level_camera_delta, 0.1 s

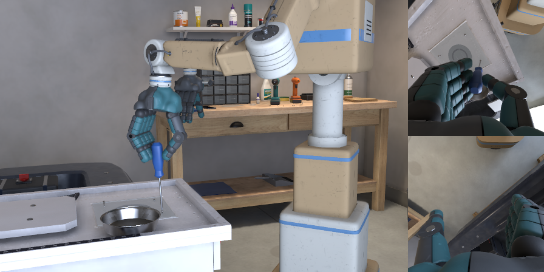R -62 227 2004, 0 100 0, -47 0 -89, 156, tips 0 -96 181, 43 93 184, 14 93 184, -14 93 184, -43 93 184. L -132 237 1216, -7 100 0, 96 7 -25, 19, tips 0 27 179, 43 -19 184, 14 -18 183, -14 -19 184, -43 -18 183. Camera 415, 0 16 99, 100 2 0

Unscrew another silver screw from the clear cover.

R500500500500500500500 L500507497501442500485t500479493i500510496m500510497r500510497l500510497
